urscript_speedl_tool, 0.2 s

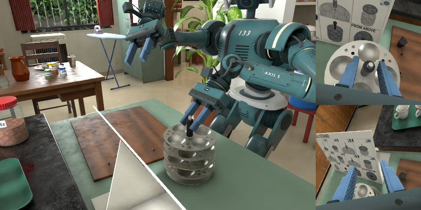R -65 127 656, -26 59 -76, -83 27 49, 45. L 82 305 597, -61 70 -37, -52 0 86, 35. Base. Camera 1270, -1 38 93, 100 3 0

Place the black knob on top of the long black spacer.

speedl(in_tool([0.000, 0.000, 0.000, 0.00, 0.00, 0.00]), a=5) # right
rq_move(152) # right
speedl(in_tool([-0.008, 0.003, -0.037, 0.00, 0.00, 0.00]), a=5) # left
rq_move(175) # left
set_base([0.000, 0.000, 0.00])
